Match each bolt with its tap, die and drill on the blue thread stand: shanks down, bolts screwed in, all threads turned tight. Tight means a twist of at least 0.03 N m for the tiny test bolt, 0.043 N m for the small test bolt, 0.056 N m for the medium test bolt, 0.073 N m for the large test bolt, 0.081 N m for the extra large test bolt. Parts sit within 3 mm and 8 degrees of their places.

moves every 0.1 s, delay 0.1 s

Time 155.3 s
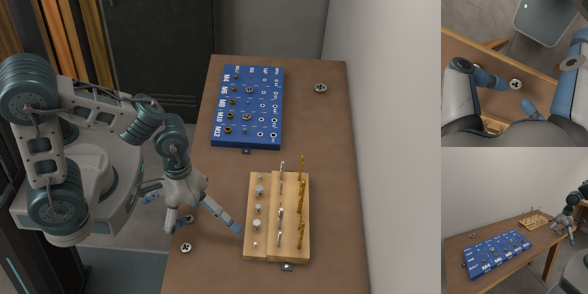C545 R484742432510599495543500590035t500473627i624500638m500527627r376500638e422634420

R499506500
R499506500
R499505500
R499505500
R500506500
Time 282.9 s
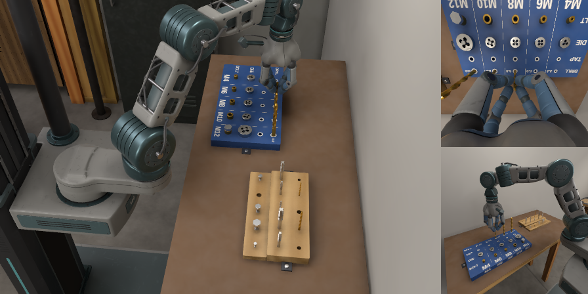C545 R541719529500600500578500563015t500483657i516500657m500517658r482500658e487646481

hold
hold
R500492500
R500484499t500501500i499500500m500498499r501500500
R501477497m500499500
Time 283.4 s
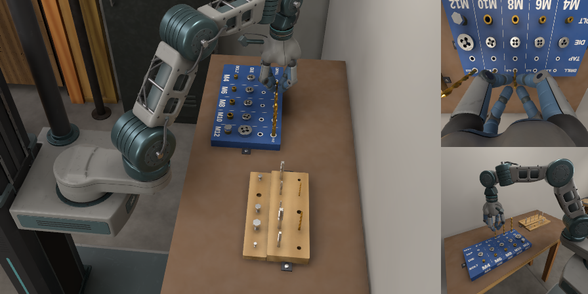C545 R541717529500600500577500563017t500482657i518500657m500518658r482500657e487646481

R504475491
R510478477
R515482462
R517488452
R516494449
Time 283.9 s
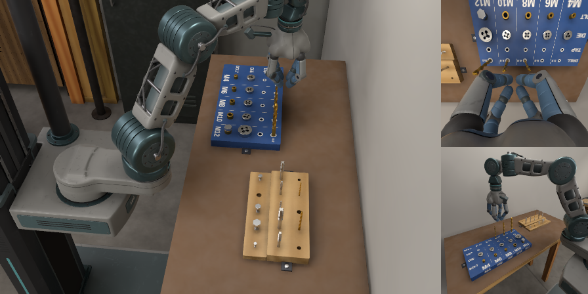C545 R546706517500600500577500563016t500483657i517500657m500517658r483500657e487644476

R513497449i501500500
R511498448
R509500447
R508501447
R505502448
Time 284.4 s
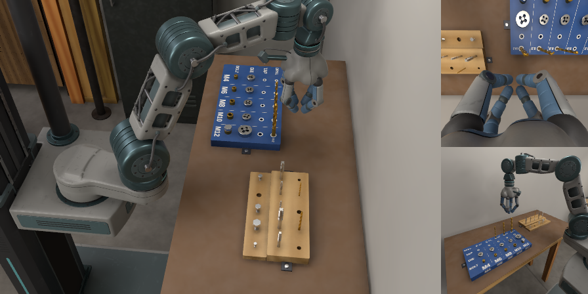C545 R552705489500600501577500563016t500483657i518500657m500517658r483500657e486642462

R504502448
R502502447
R501503447
R499504447
R497504447
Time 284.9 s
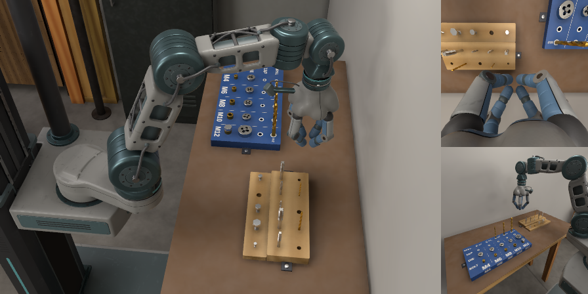C545 R554706461500600501577500563016t500483657i518500657m500517658r483500657e483641448

R495505447
R494506448
R492508449
R490511451
R489516458
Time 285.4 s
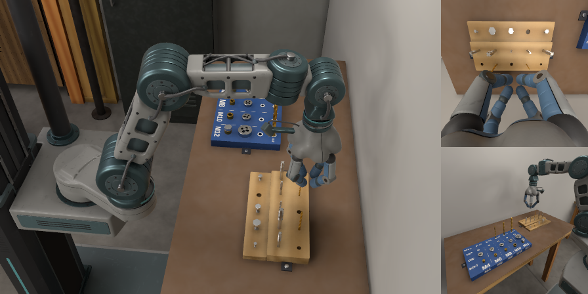C545 R551710434500600501577500563016t500483657i518500657m500517658r483500657e479640436

R490521467
R494525482
R498525494
R500521500
R500516501
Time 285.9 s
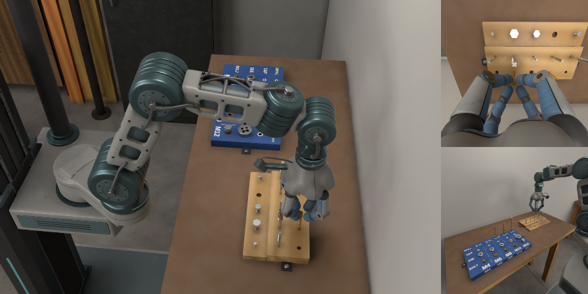C545 R547722422500600501577500563016t500483657i518500657m500517658r483500657e477641430

R500509500
R500503500
hold
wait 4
Rt500505500i496500500m500494500r504500500
hold
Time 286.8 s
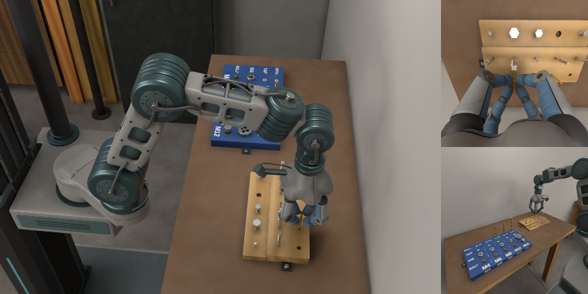C545 R547725422500600500577500563016t500483657i518500657m500517658r483500657e478641430

Rt500505500i496500500m500494500r505500500
Rt500505500i495500500m500494500r505500500
Rt500505500m500494500r505500500
Rt500506500i495500500m500494499r505500500
Rt500501499i494500499m500498498r507500499
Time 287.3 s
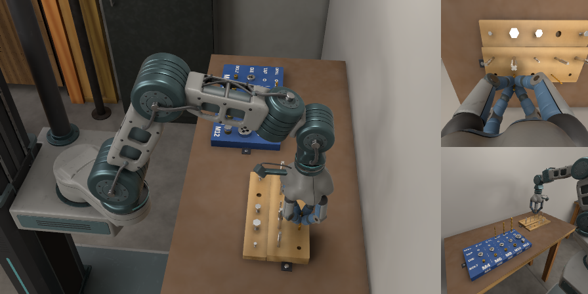C545 R548725422500600500577500563003t500489658i513500658m500511659r487500658e478641430

Ri493500499m500498498r504500499
Rt500505498i495500498m500493497r504500498
Rt500509497i493500496m500488495r508500495
Rt500510496i492500495m500487494r511500494
Ri492500495
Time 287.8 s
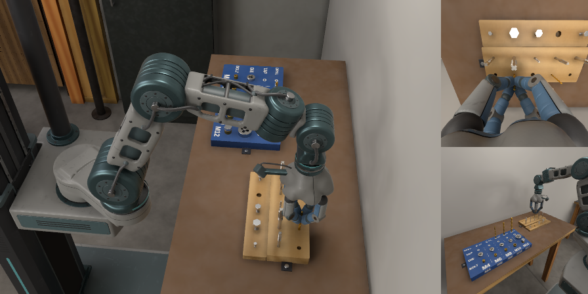C545 R547725422500600500577500563001t500490658i510500659m500510659r490500659e478641430

Rt500508496m500487493
hold
hold
R500491500
R500482500
R500474502
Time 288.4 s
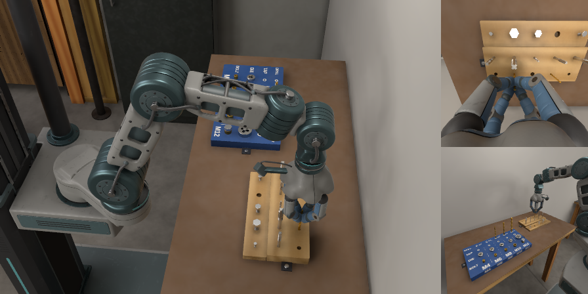C545 R548722422500600500578500563000t500491658i510500658m500510659r491500658e478641430

R501469506
R506465519
R510466533t500509495i491500495m500486492r511500494
R511474545t500510495i490500494m500484492r512500493
R510483551t500510494i489500493m500484491r513500492
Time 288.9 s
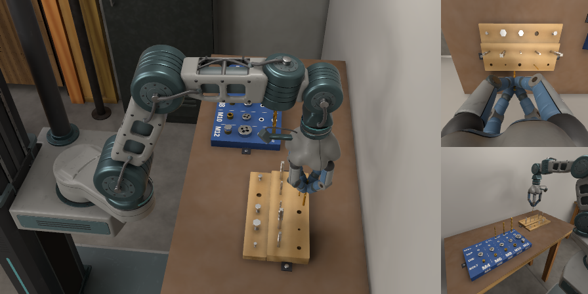C545 R550706432500600500578500563000t500491658i510500658m500510659r491500658e477640434

R508490554t500509495i491500495m499486492r511500493
R507495555t500508496i492500496m499487493r509500495
R506498556
R505499556
R502500556
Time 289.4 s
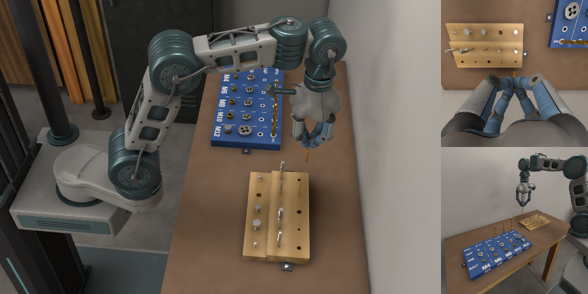C545 R554702461500600500578500563000t500491658i510500658m500510659r491500658e482640447

R501502555
R500503555e508505525
R499504555e508506525
R497504555e507505526
R496504556e507505529
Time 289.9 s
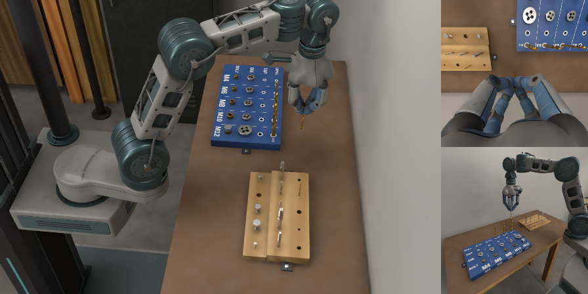C545 R554703490500600500578500563000t500491658i510500658m500510659r491500658e487642461

R494505556e506506530
R493506555e505506531
R491507554e504506531
R490508553i493501496m499487493e503507531
R488510553e502509531
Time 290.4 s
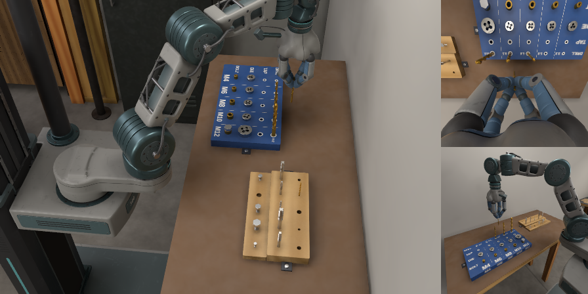C545 R550706520500600500578500563000t500491658i510500658m500510659r491500658e490646478

R486511552e502509531
R485516546e500508527
R486520537e499507522
R491519522e500506511
R496515509e501503503
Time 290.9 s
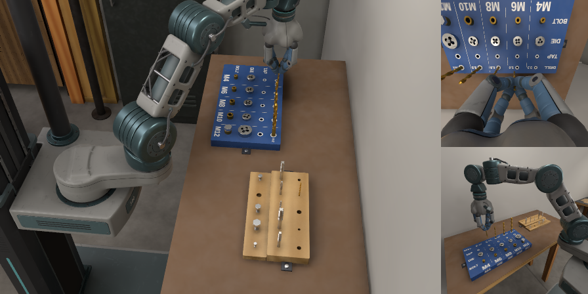C545 R543714543500600500577500563000t500491658i511500657m500510659r491500658e491650493

R500509500
hold
hold
hold
hold
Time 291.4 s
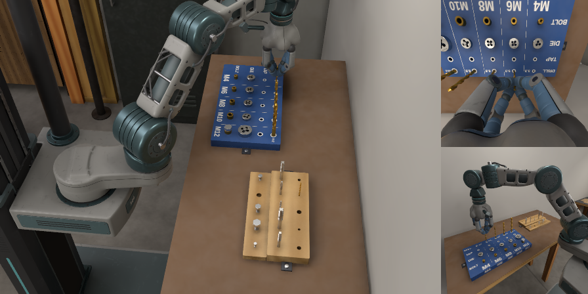C545 R542717545500600500578500563000t500491658i511500657m500510659r491500658e491651494

Ri493501497m499487493r509501495
hold
hold
R500501499
R501502499
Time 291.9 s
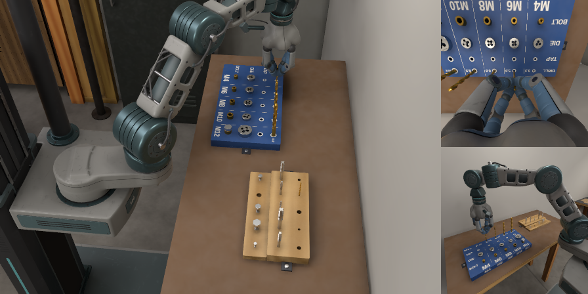C545 R542717544500600500578500563000t500491658i511500658m500510659r491500657e491651494

R502503499
R502504500
R502505500
R501506500
R500506499
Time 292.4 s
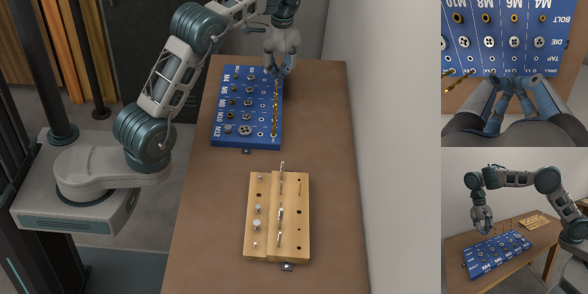C545 R543719544500600500577500563000t500491658i511500658m500510659r491500657e491652494

R499505499
R500500500t500510495i492501496m499485492r511501494
Ri492501496m499485492r511501495
Ri492501496m499485492r511501495
Ri492501496m499484492r511501495
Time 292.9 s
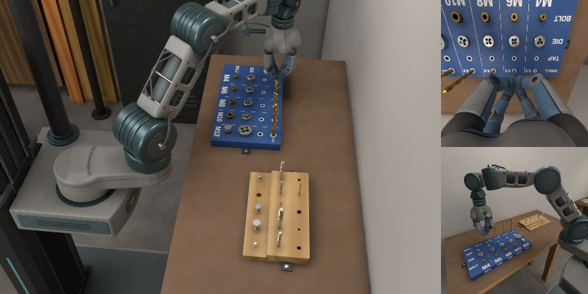C545 R543720544500600500577500563000t500491658i511500658m500510659r491500658e491652494

Ri492501496m499484492r511501494
hold
R500499500t500511494i490501495m499482490r512501493
R500497500i490501495m499482490r512501493
R499497500t500508496i494501497m499486492r509501495
Ri494501497m499486492r509501495
